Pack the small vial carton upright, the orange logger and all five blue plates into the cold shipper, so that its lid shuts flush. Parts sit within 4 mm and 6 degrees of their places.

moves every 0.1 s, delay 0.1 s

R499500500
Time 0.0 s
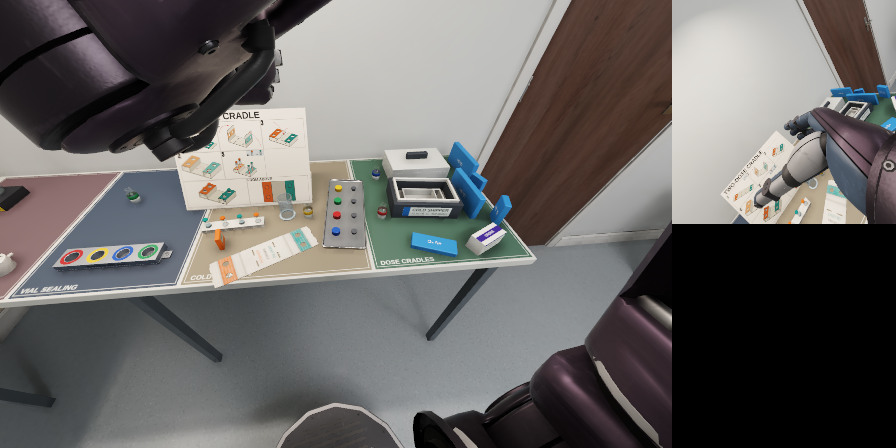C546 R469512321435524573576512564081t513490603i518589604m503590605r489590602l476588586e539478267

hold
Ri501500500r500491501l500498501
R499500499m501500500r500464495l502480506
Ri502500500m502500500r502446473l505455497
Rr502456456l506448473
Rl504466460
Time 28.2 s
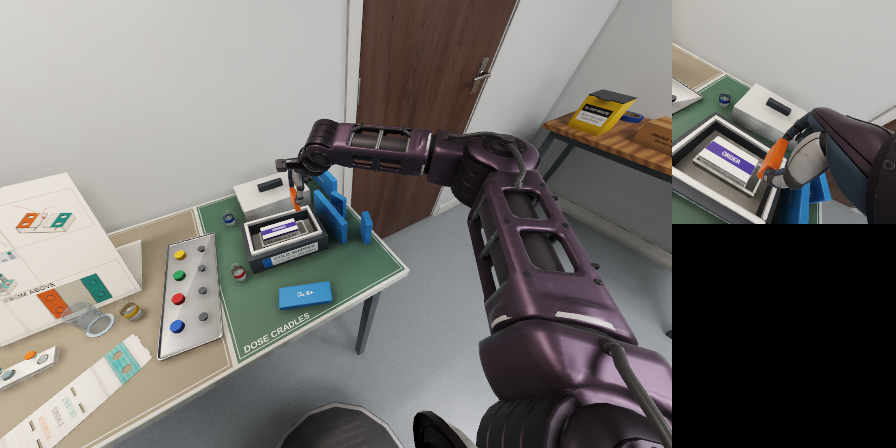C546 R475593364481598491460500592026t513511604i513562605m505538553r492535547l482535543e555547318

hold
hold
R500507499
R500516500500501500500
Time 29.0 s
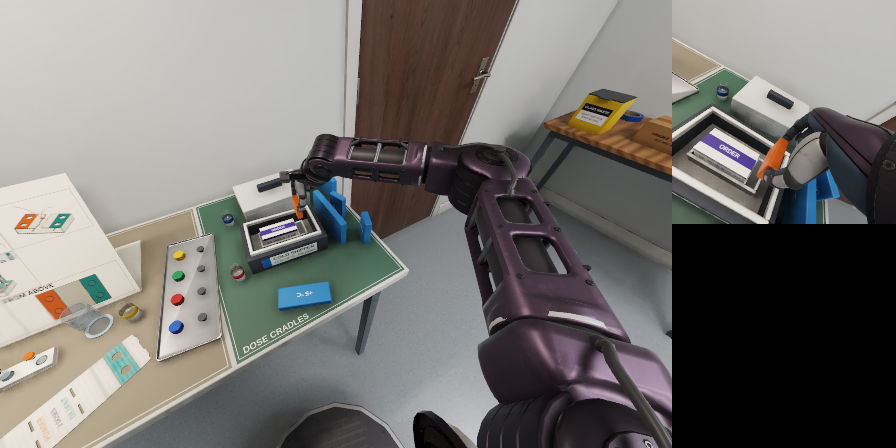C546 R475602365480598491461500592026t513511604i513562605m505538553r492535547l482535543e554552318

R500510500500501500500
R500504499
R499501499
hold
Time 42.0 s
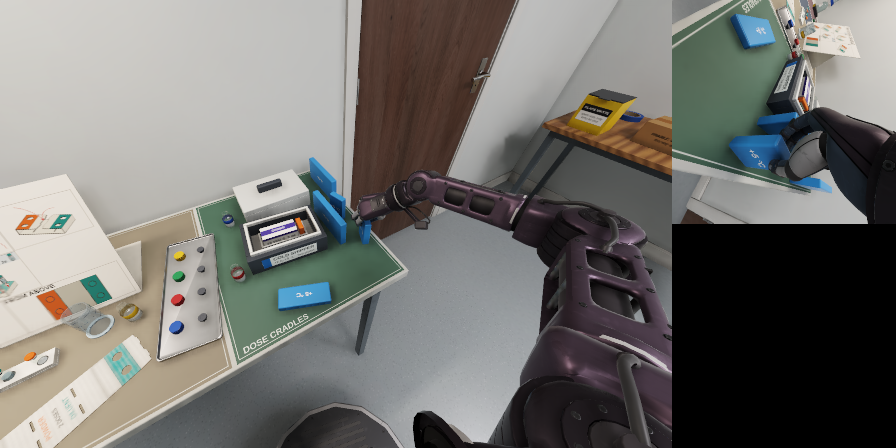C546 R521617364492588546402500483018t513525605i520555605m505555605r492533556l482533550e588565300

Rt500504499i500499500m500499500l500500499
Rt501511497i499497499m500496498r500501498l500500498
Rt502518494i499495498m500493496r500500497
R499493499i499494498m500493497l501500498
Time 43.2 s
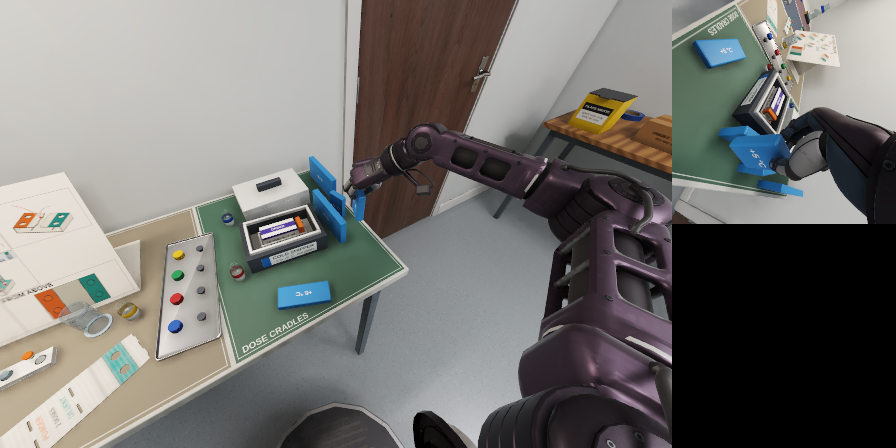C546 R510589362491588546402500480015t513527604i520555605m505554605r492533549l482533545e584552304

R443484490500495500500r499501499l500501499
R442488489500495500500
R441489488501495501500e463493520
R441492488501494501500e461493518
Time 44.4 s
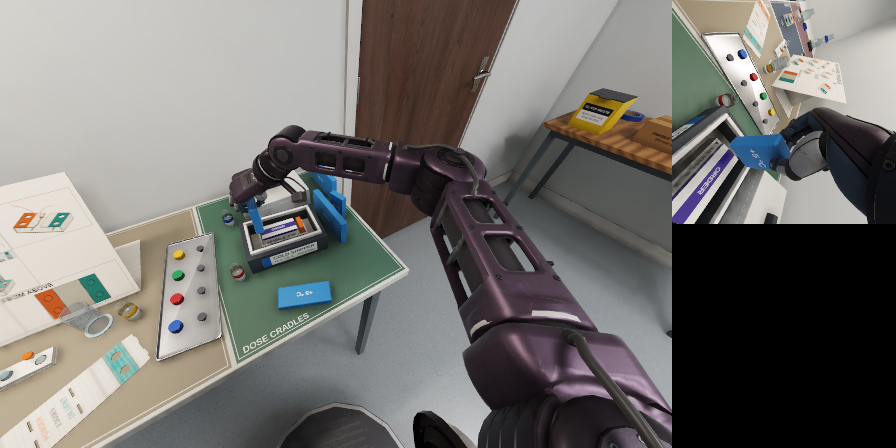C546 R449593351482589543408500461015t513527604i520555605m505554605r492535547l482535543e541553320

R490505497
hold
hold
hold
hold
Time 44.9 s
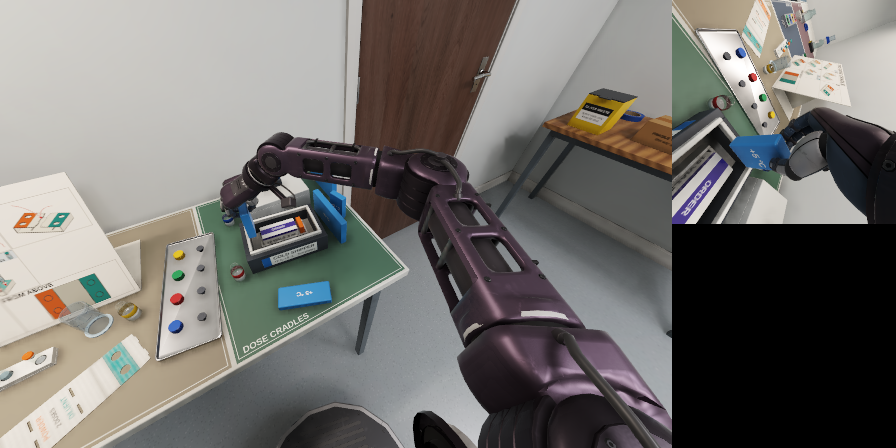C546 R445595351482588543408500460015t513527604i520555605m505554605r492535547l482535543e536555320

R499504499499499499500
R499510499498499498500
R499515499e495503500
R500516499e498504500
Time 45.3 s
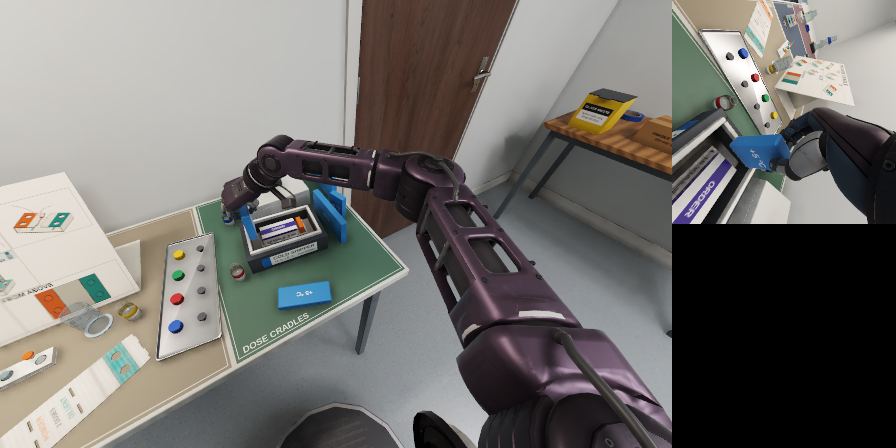C546 R445598351483589541409501460015t513527604i520555605m505554605r492535547l482535543e535556320

R500517498500500499500e500506499
R500518498e498512499
R499517499e497511499
R499517499e498510499
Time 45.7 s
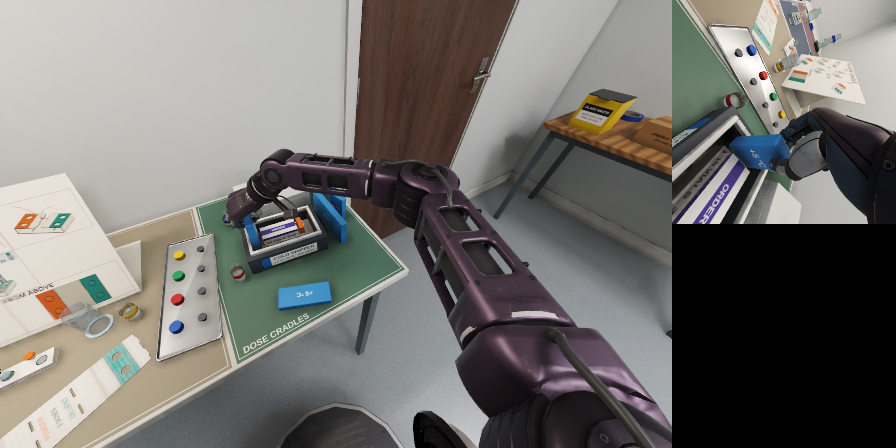C546 R446605351483590541409502460015t513527604i520555605m505554605r492535547l482535543e534559320

R499517499
R500515498
R500509498
R500503499t500515495i499492497m500493498r500501499
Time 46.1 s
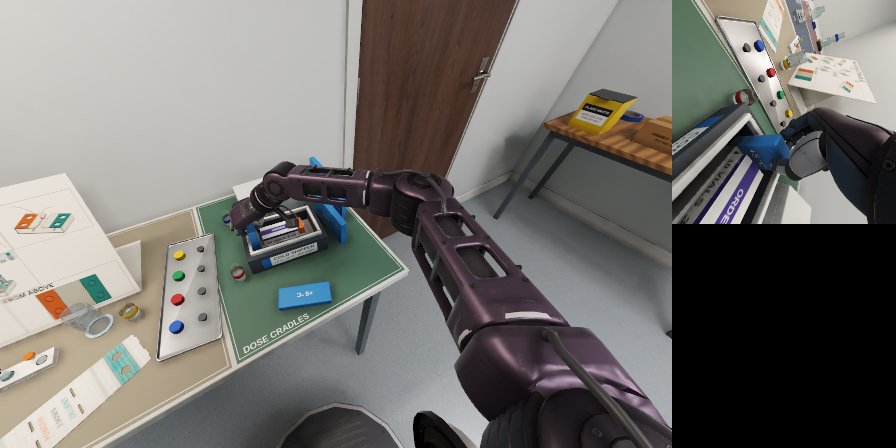C546 R446612351483590541409502459015t513527604i520555605m505554605r492535547l482535543e534563319

R499501499
hold
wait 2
R500499499t500508498i500496499m500496499
Rt501500500i500500501m500499500
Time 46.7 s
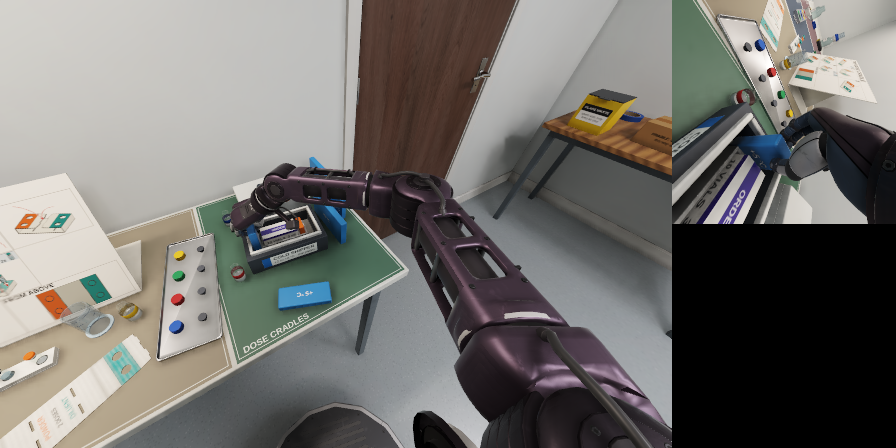C546 R445612351483590541409502460015t512527604i520554605m506554605r492536547l482535543e533563319

R499498499t500498500i500502500m500502500
R499497499t500496500i500504500m500504500
R499488499t500489500i500511500m500511500r500500501l500500501
R500478500500501501500t500488500i500511500m500511500r500498505l501498502
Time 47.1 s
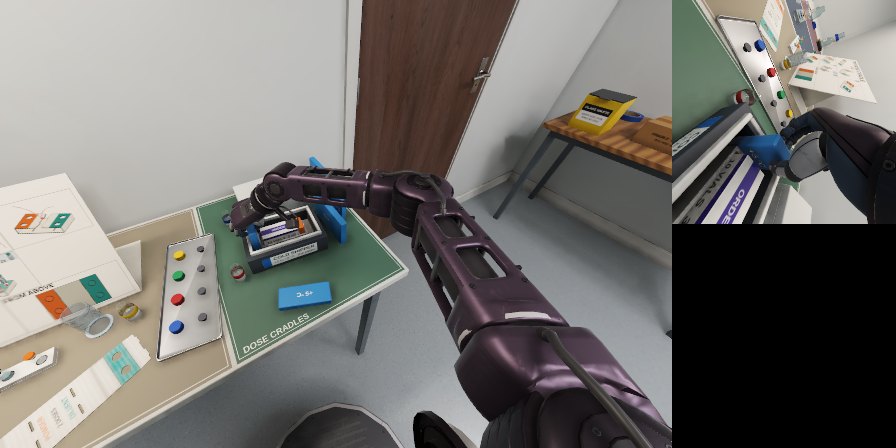C546 R446611351484590541409502459022t513523605i520558605m506557605r492536547l482535543e534563319

R504472501499505503500i500506500m500507500r500499504l500498504
R509474504497510506500t500496500r500498504l500499503
R512480507495514509500r500500504l500500502
R514485508494516510500l500500503
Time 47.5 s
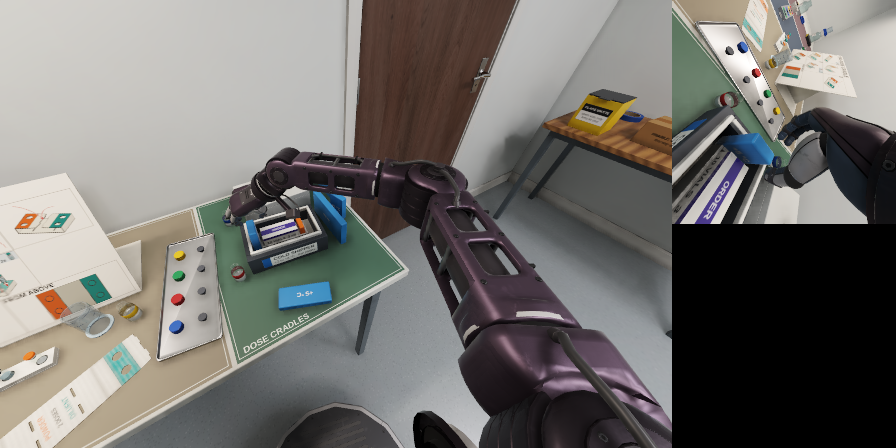C546 R448601353482590540405494470041t513513605i520566605m506566606r492534552l482533546e539559320

R514489508494517511500r500501503l500500502e523496499
R514489508495517510500r500500502
R514489508494517510500l500500501
R515489508494517510500
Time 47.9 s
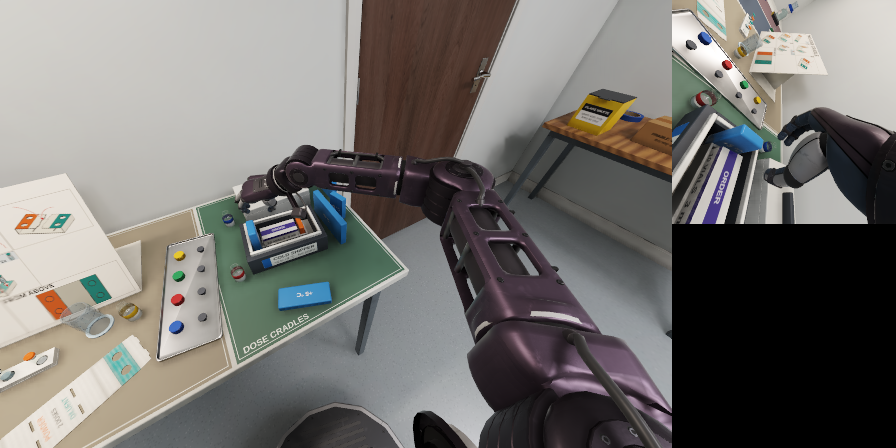C546 R453597356478590538402480491041t513513605i520566605m506566606r492534555l482533548e546558319

R515489508493517510500l501499501
R515489508493517510500
R514490507493517509500
R514490508493517509500
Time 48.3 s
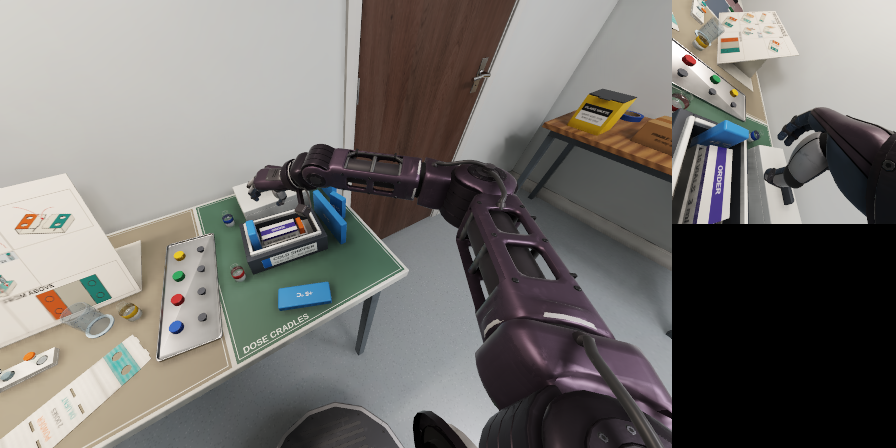C546 R460593360474590534408466519041t513513605i520566605m506566606r492534555l482532550e555559318

R514489508493517509500
R514489508492517509500
R514489508492518508500
R514490508492517508500
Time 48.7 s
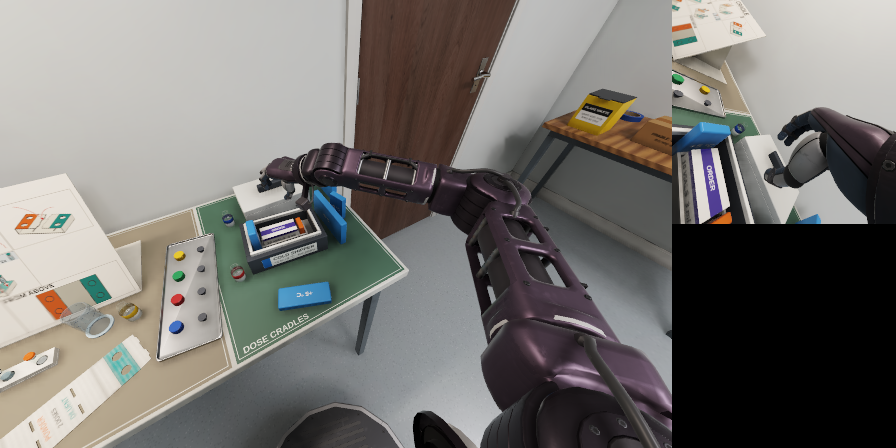C546 R465589363471590532418460540041t513513605i520566605m506566606r492534555l482532550e559561316

R514490508492517508500
R514490508492517508500
R514489508491517507500
R514489508491517507500
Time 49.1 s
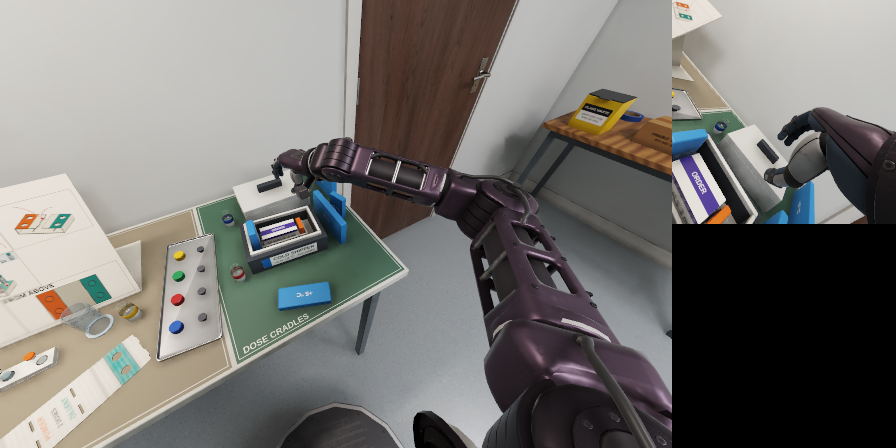C546 R471585367468590528437457565041t513513605i520566605m506566606r492534555l482532550e562564315

R514489508491518507500
R514489508491518507500e502496500
R514489508491517506500
R514489508491517506500
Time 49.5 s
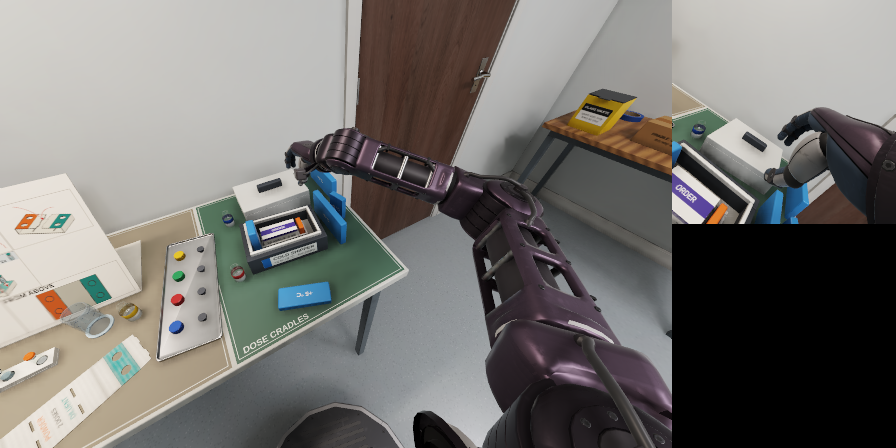C546 R477581370466591525456461581041t513513605i520566605m506566606r492534555l482532550e563564314

R514491508491517506500
R514494508491517506500
R514499508490517505500
R514505508490518505500
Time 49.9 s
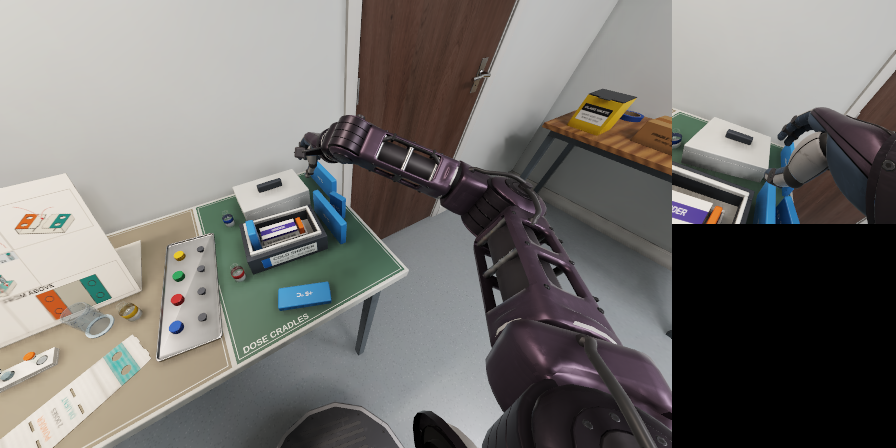C546 R482578373463591522479469593041t513513605i520566605m506566606r492534555l482532550e564563315

R514512508490517505500
R514518508490517504500
R514521508490517504500
R514522508490518504500
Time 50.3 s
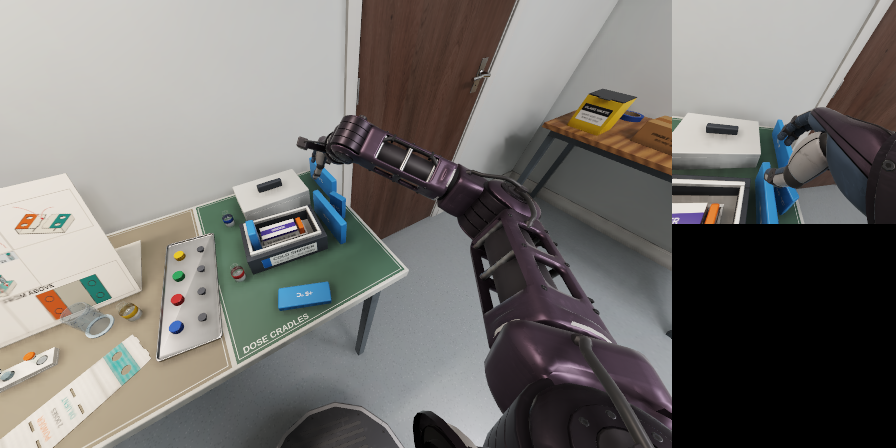C546 R489585377462591517506484599041t513513605i520566605m506566606r492534555l482532550e562565315

R514522508490518504500e497502501
R514522508489517503500e498494502
R514522508489517503500e497490503
R514522508489517503500e497487503
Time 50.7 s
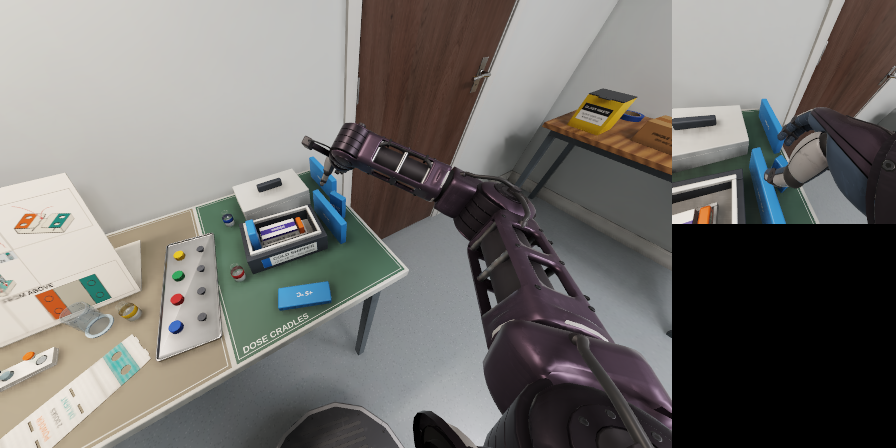C546 R494592380461591513527498596041t513513605i520566605m506566606r492534555l482532550e562565315

R514521507490517503500e495487504
R514521507490517502500e493488504
R514521507489517502500e492492503
R513520508490516502500e489494504
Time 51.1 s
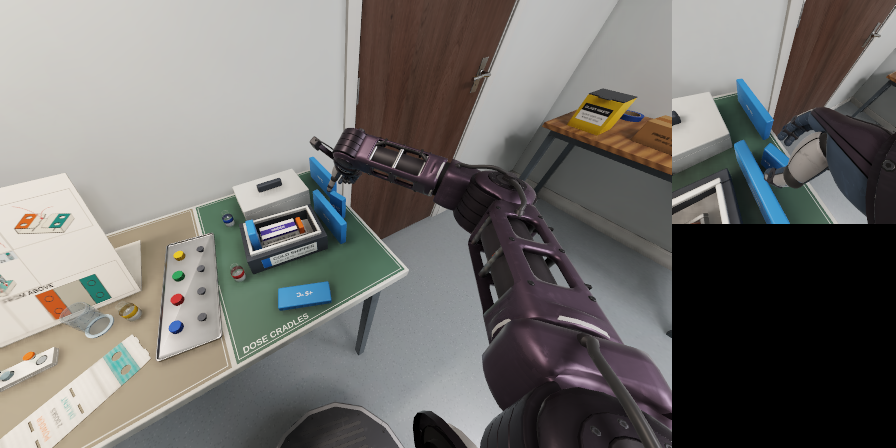C546 R500601384460591509549513586041t513513605i520566605m506566606r492534555l482532550e560561316

R510516506492513501500
R507511503495509500500
R504506501497505500500
hold
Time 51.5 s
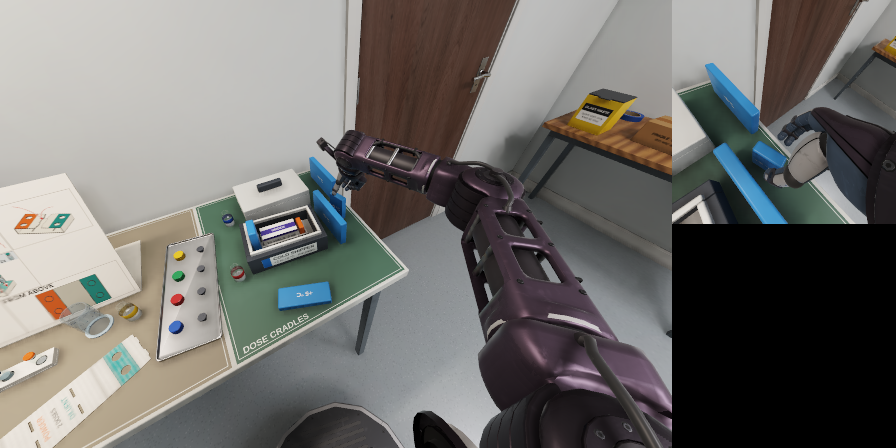C546 R504608386459591506562522575041t513513605i520566605m506566606r492534555l482532550e556560317

hold
hold
R500506499t500503499i500499500m500498499
R501513499500501500500t500508499i500496500m500496499r500500499l500501500
R501518499t500503500i500499500m500498500r499500500
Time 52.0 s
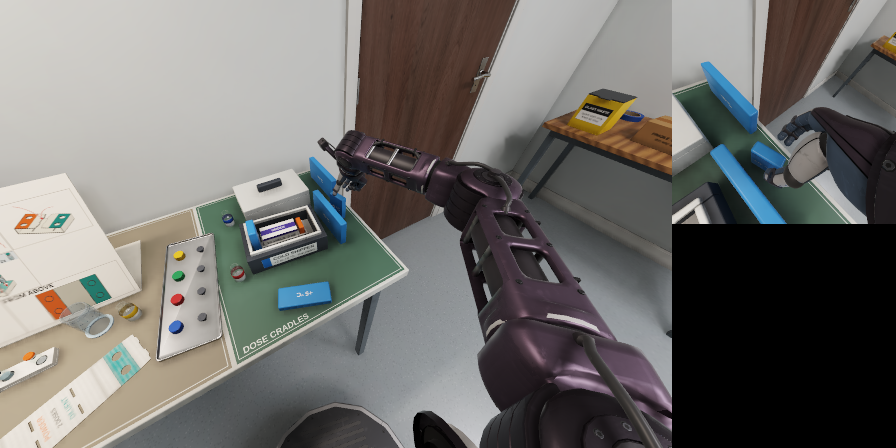C546 R504608386459591506562523575040t513513605i520565605m506566605r492534555l482532550e556560317

R500517499t500507500i500496500m500496500r500500499
R499515499500500499500t500501500i500499500m500499500r500500501
R499512499t501508499i500495500m500496499r500500499l500500499
R500508499t500498500i500499500m500499500r500500501l500500501
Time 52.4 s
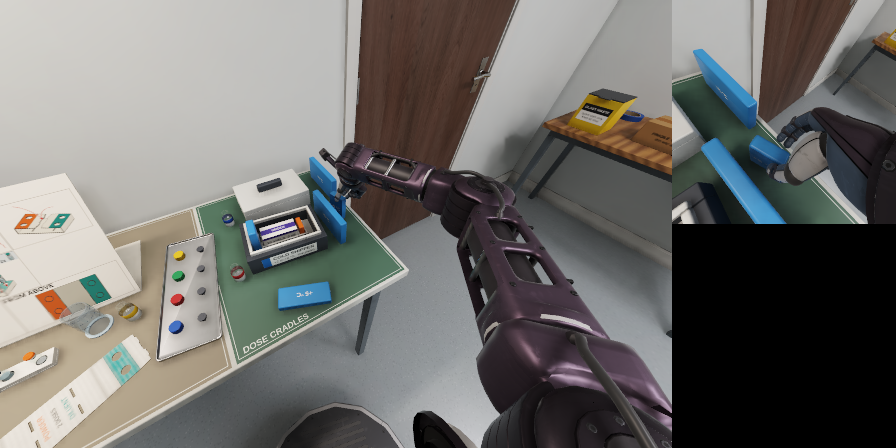C546 R504615386460591506563523574029t513520604i520562605m506562605r492534555l482533549e555564317

R500505499
hold
hold
hold
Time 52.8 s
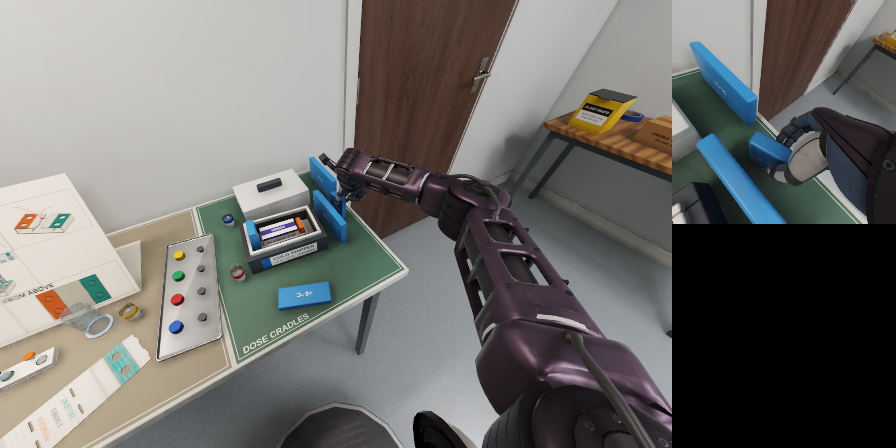C546 R504618386460591506563523574029t513519604i520561605m506561605r492534556l482533550e554565317

Rt500504500i500496500m500496500
hold
Ri500496500m500496500
Rt500503500i500496500m500496500
Rt500503500i500496500m500496500
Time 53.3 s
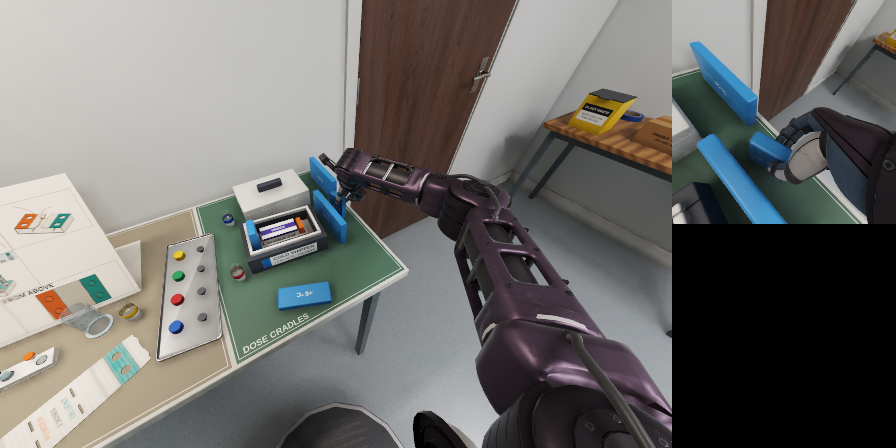C546 R504618386460591506563522574023t513522604i520557605m506557605r492534556l482533550e554565317

Rt500503500i500496500m500496500
Rt500499500i500495500m499500500
Rt500502500i500499500m500499500
Rt501509498i499497499m500496499r500500498l500500499
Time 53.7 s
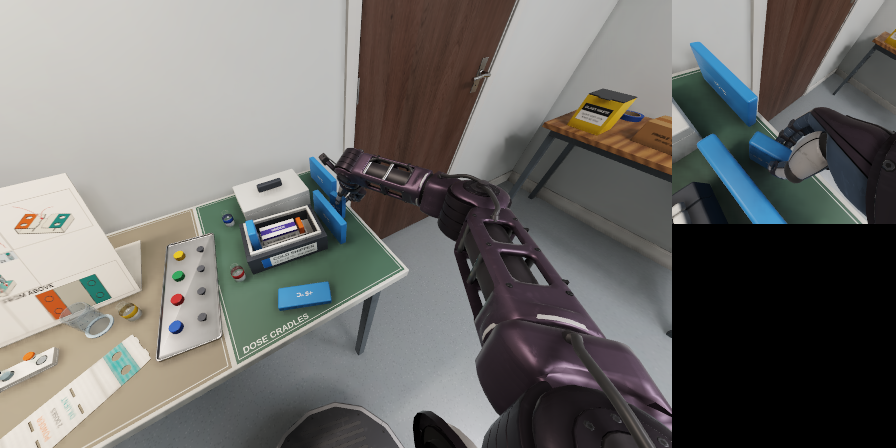C546 R504618386460591506563522574019t513522605i520553606m505554605r492534556l482533550e555565317

Rt501516495i499495498m500493497l500500498
R500494499t502517495i499493498m499493497r500500497l501500498
R500483499t501516495i499492498m499492497l501500498
R499470498r500500498l501500498e503484502
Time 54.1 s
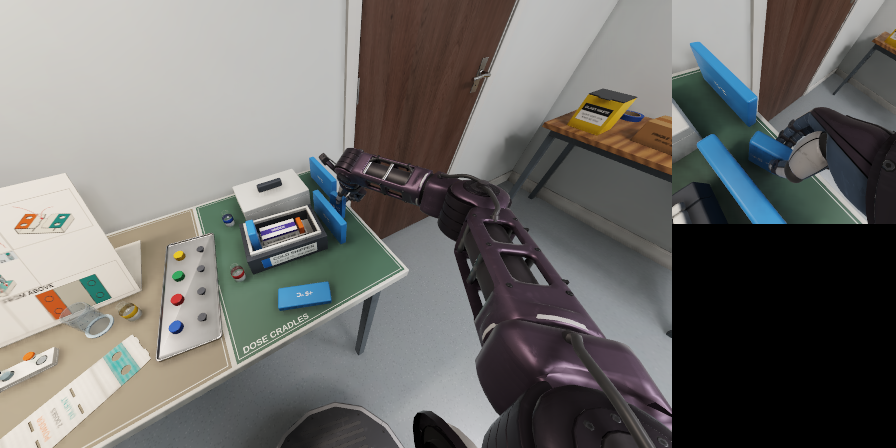C546 R504618386460591506563522574016t513525604i520553605m505554605r492534554l482533549e555565317

R498460497i499491497r500500498e504473502
R495454495500501500500r500500498l500500498e501464503
R492451492500503500500
R487454486500506500500r500500498l500500498e495456500
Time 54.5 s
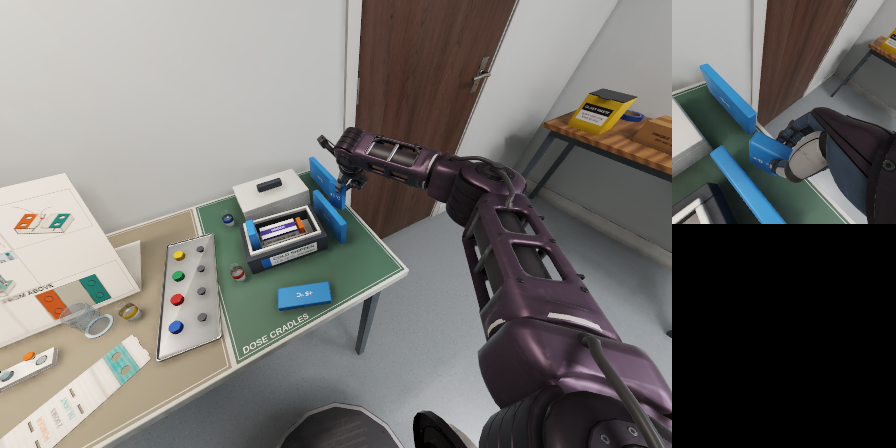C546 R504604386460591507563522574016t513525604i520553605m505553605r492534552l483533547e556555317

R480458479500509500500e488450499
R472468471500513500500e480451498
R465485464500516500500r500501498l500501498e473462497
R464502463500516500500e467469497
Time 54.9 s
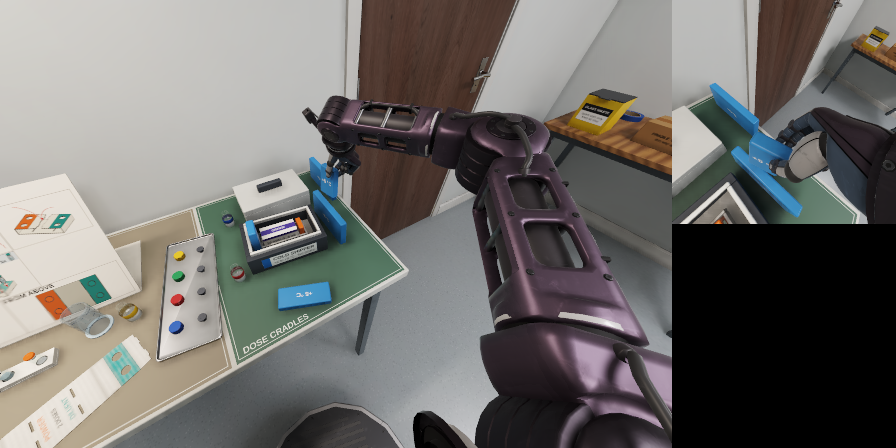C546 R497588379461591512571522566016t513525604i520553605m505553605r492534550l482533545e552538317

R467517467500515500500e462477497
R474523473499512500500e465485497
R482522481499509500500r500501499l500501499e471490497
R489514488500505501500e482494498
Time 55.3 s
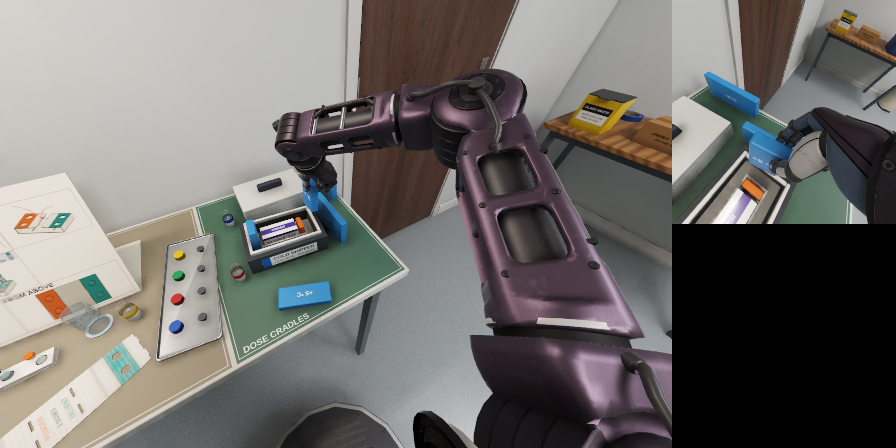C546 R484593366464591520584522549016t513525604i520553605m505553605r492535548l482534543e536527316

R495507494
R498502497500501500500
hold
hold
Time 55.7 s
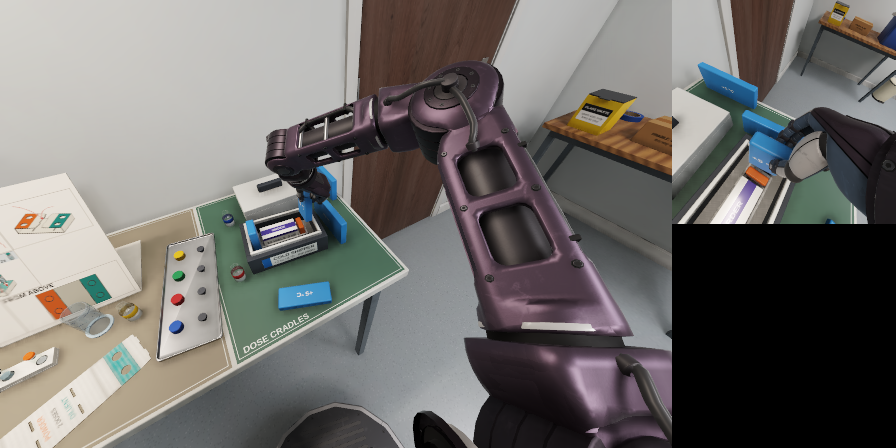C546 R482597364464591521586523547016t513525604i520553605m505553605r492535547l482535542e533527316

hold
hold
R500501498501501498500
R499503498503502497500
R499506499503502496500
